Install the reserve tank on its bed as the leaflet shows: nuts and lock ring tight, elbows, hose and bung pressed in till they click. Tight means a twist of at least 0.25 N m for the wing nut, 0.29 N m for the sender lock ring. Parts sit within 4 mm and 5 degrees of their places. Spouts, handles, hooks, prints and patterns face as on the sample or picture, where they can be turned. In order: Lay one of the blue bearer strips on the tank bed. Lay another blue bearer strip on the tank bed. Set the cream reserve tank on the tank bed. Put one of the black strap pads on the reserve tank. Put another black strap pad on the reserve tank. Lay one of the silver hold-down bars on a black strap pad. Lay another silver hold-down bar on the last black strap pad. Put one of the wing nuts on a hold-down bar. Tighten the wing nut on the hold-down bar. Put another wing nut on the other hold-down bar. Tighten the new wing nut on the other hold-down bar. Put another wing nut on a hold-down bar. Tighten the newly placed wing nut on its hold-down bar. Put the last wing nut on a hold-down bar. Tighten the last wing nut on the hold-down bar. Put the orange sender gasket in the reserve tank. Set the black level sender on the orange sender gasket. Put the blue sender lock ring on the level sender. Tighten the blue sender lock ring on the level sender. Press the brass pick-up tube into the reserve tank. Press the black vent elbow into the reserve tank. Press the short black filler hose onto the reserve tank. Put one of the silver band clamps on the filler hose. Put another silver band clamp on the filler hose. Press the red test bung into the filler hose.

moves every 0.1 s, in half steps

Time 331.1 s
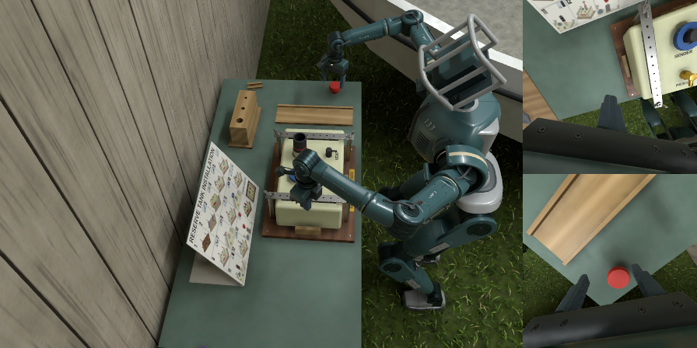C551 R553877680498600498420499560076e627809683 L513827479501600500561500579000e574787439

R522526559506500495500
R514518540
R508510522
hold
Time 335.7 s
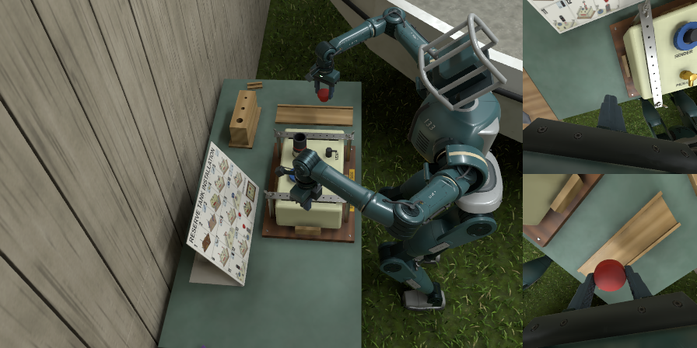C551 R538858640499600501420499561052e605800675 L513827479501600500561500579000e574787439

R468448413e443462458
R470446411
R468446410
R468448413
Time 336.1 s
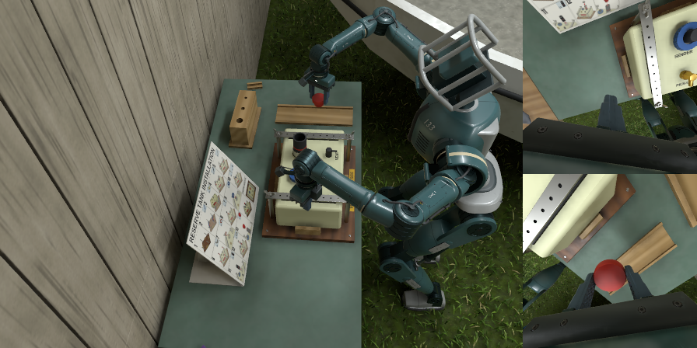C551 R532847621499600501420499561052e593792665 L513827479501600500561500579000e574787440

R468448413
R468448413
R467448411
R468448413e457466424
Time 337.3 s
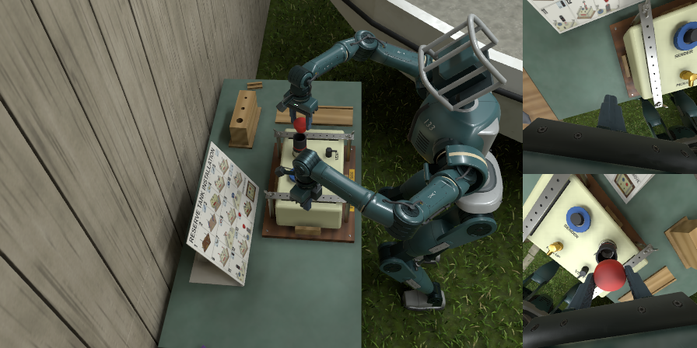C551 R512825568500600501420499561052e568782616 L513828479501600500561500579000e574787439

R495502484
hold
hold
hold
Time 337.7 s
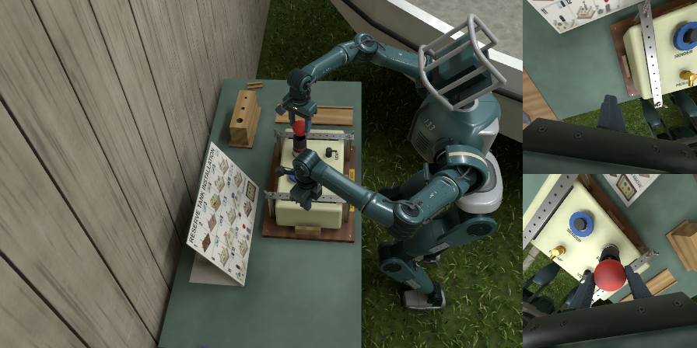C551 R512825566499600500420499560052e568783614 L513827479501600500561500579000e574787439

hold
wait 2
R497504500
R497510500
R497518497
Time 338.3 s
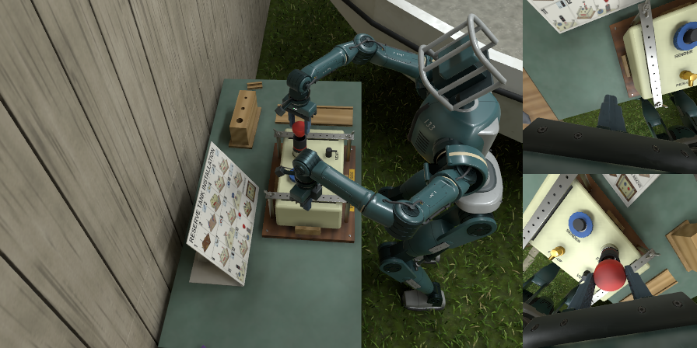C551 R511827565499600501420499560052e568783614 L513827479501600500561500579000e574787439

R497520497
R499522498
R500520500
R498518501
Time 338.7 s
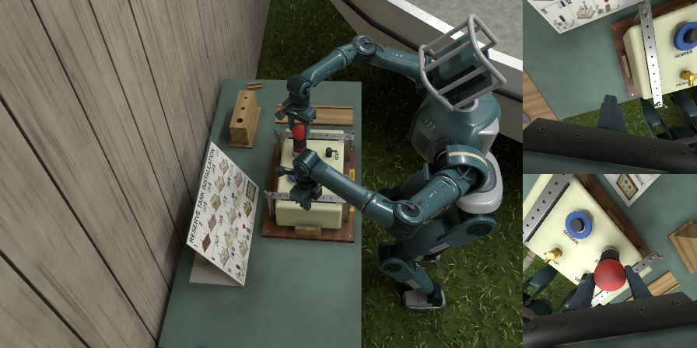C551 R511831565499600500420499560052e567785614 L513827479501600500561500579000e574787439

R500518500
R500518500
R500516500
R500512500
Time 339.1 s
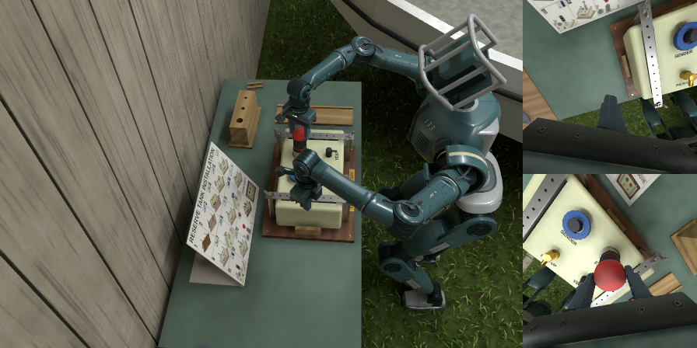C551 R511835565499600501420499561052e567787615 L513827479501600500561500579000e574787439

R500508500
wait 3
R498504501
R500508500
R500514500
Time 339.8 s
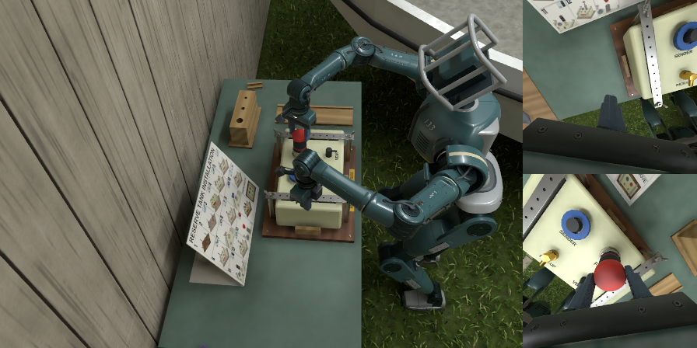C551 R511836565499600500420499561052e566787615 L513827479500600500561500579000e574787439

R500520500
R498528501
R498534501
R498538501
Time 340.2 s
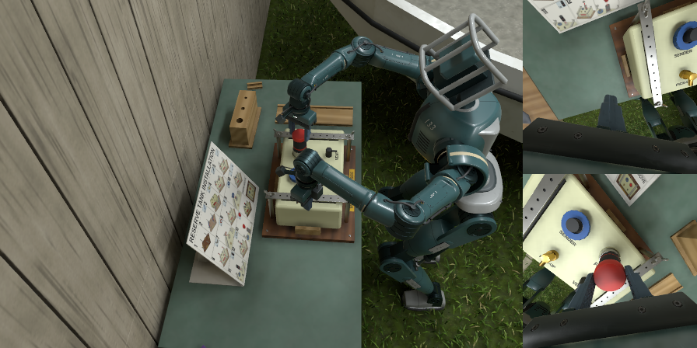C551 R511836565498600500420499561052e566787616 L514827479500600500561500579000e574787439

R498542501
hold
hold
R498534501
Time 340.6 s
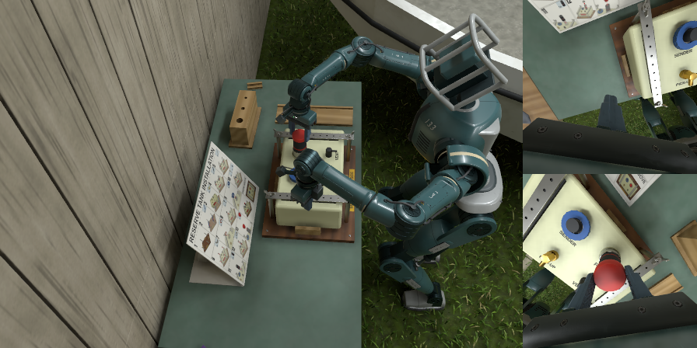C551 R511836565498600500420499561052e566788616 L514827479500600500561500579000e574787439

R498528501
R498518501
R498508501
R498500501
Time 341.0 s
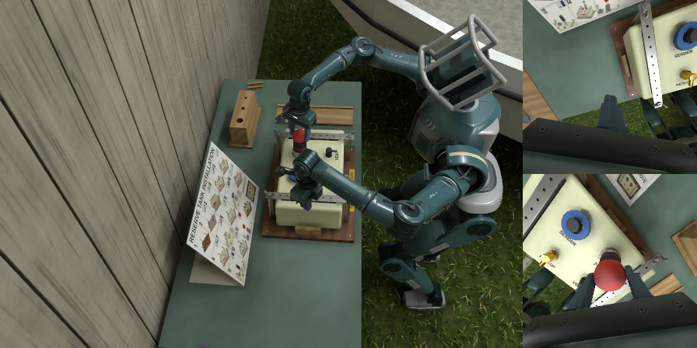C551 R511836565499600500420499561052e566788616 L513827479500600500561500579000e574787439

R498496501
R498494501
hold
hold
R500500500500500500500
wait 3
R500500500500500500516
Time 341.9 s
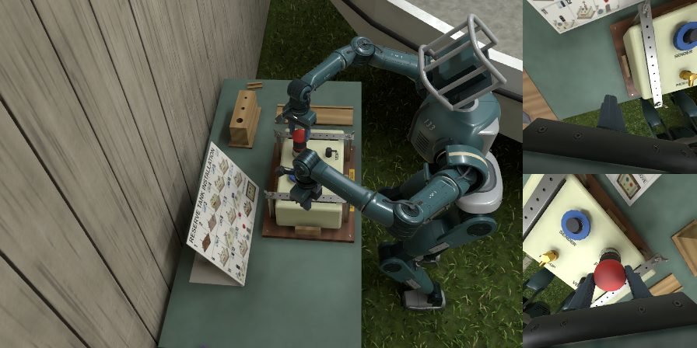C551 R511836565499600500420499560052e566787616 L513827479501600500561500579000e574787440

hold
hold
hold
R500496500
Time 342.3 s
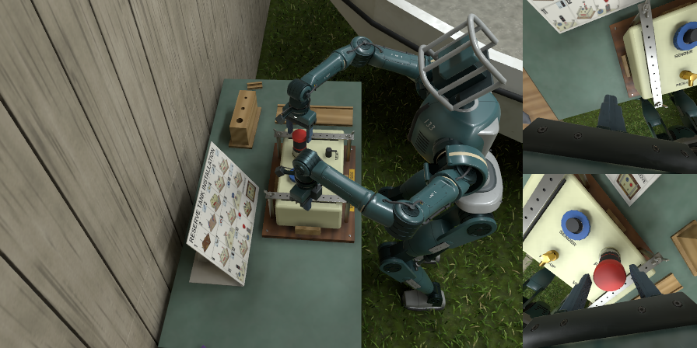C551 R511836565499600500420499561068e566787616 L513827479501600500561500579000e574787439

R500484500
R503470503
R507460512
R514458527502500499540
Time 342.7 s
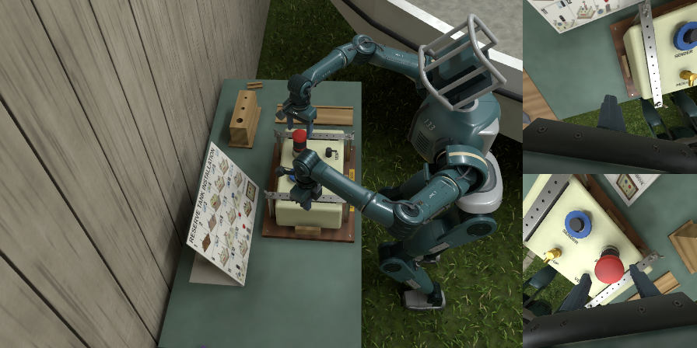C551 R512830566499600500420499561068e567785616 L513827479501600500561500579000e574787439

R522462544502500499540
R531470560499500498538
R539480574
R543488581
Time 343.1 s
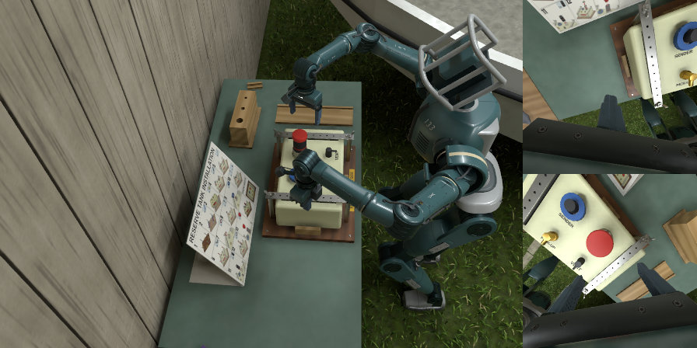C551 R518824578499600500420499560099e572781629 L513827479501600500561500579000e574787439

R544492583
R543492579
R539492571
R531494557
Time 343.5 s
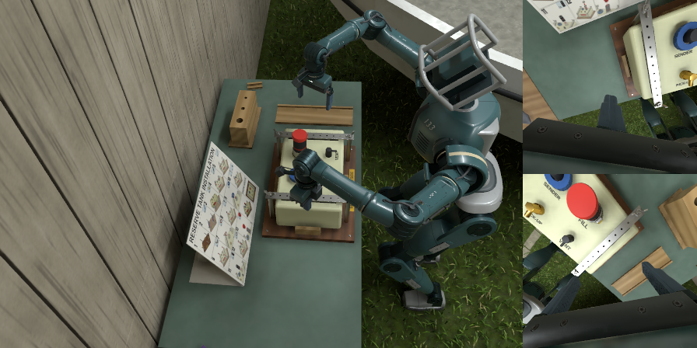C551 R527822595499600500420499561110e581781646 L513827479501600500561500579000e574787439

R520496541
R512498524
hold
hold
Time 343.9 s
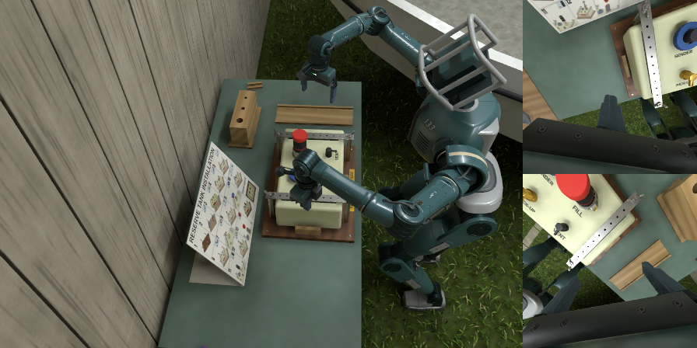C551 R530821601499600500420499560110e584782651 L513827479501600500561500579000e574787439

hold
R504504512 L500500500500500500540
R513512528e518502522 L500500500500500500540
R520522551e531508539 L500500500500500500540
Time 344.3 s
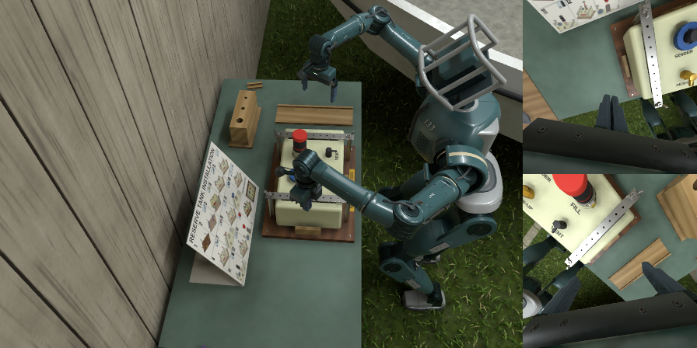C551 R531822604499600500420500561110e586782653 L513828479501600500561500579007e574787439

R527528568 L500500500500500500540
R531532580 L500500500500500500540
R535536585 L500500500500500500540
R533538586 L500500500500500500540
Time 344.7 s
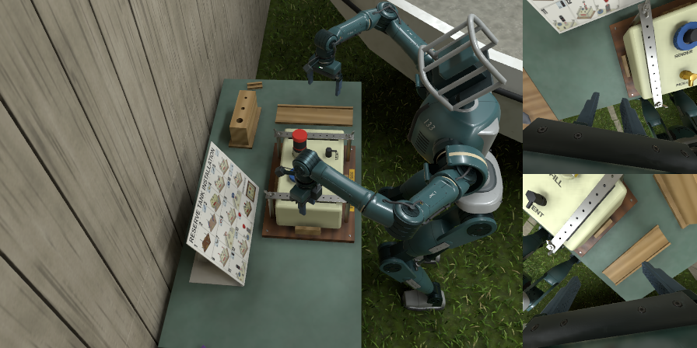C551 R538829620499600500420499561110e596787666 L513827479501600500561500579043e574787439

R533536586 L500500500500500500540
R535536585 L500500500500500500540
R535536585 L500500500500500500540
R533534582 L500500500500500500540
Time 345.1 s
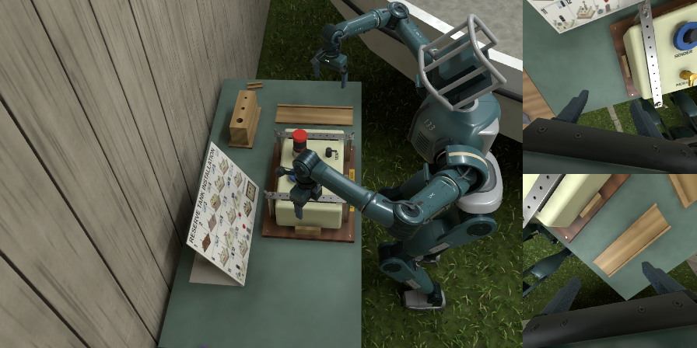C551 R545837638499600500420500560110e609795675 L513827479501600500561500579079e574787439

R530530576e557522526
R524524558
R515514537
R507508518 L500500500
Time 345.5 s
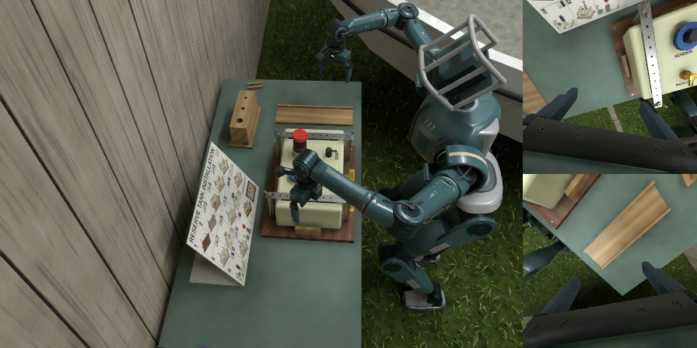C551 R550842651499600500420500560110e619799680 L513827479501600500561500579110e574787439

hold
hold
hold
hold
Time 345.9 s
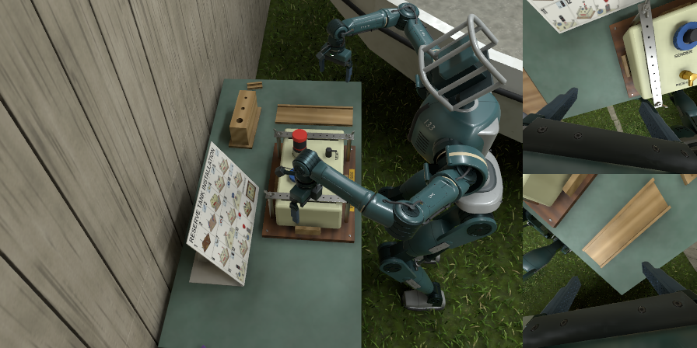C551 R550843652500600500420500561110e619799680 L513827479501600500561500579110e574787439

hold
hold
hold
hold
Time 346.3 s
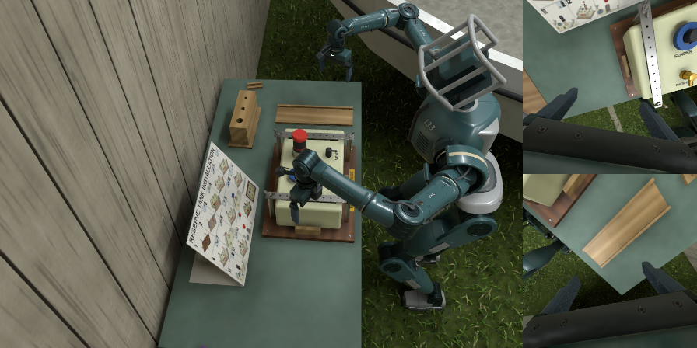C551 R550843652500600500420500561110e619799680 L513827479501600500561500579110e574787439

done
